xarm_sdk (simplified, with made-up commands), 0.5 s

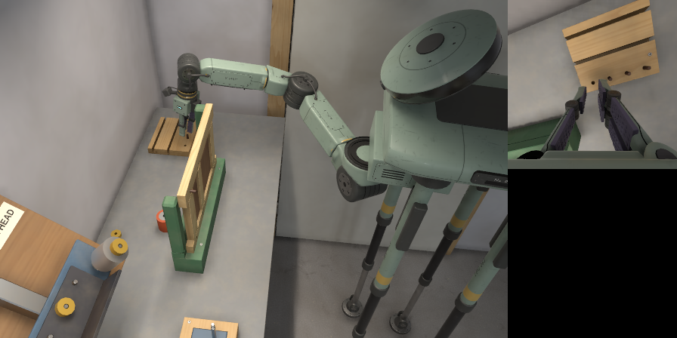R 824 -171 102, 15 3 -99, -19 -98 -6, 20. Base. Camera 350 894 1059, 15 -69 -71, -97 -22 1
arm.set_servo_cartesian([824.3, -171.1, 102.3, -176.7, -7.8, -11.6])
arm.set_gripper_position(139)
base.move(0.0, 0.0, 0.0)

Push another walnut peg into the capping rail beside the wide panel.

arm.set_servo_cartesian([834.0, -203.7, 86.9, -179.3, -1.8, -9.4])
base.move(0.5, 0.0, 0.0)
